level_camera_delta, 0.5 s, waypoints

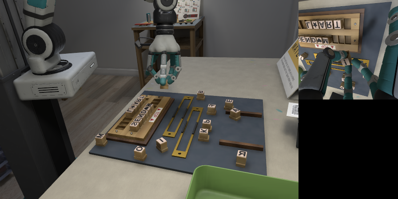R 21 311 761, -9 97 -23, 97 14 21, 20, tips 0 -18 146, 109 -35 132, 10 13 146, -11 15 147, -107 -34 135. Base. Camera 408, -4 45 89, 100 10 0

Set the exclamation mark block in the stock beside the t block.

R429519518498530504497t500502499i500500500m500500500r501498499l496498496
